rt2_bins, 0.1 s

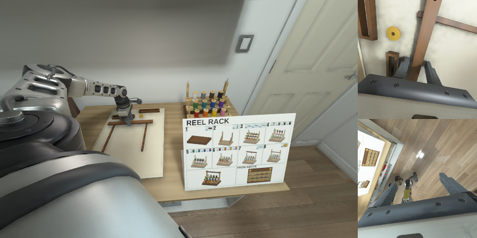R 387 -314 264, 0 0 -100, 0 -100 0, 110. L 317 628 31, 0 0 -100, -72 -70 0, 40. Base. Head 40 43. Camera 104 53 549, 56 47 -68, 64 -77 0

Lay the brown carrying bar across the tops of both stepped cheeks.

0 128 128 128 128 128 128 0 128 128 127 128 128 128 161 128 128 128 128 128
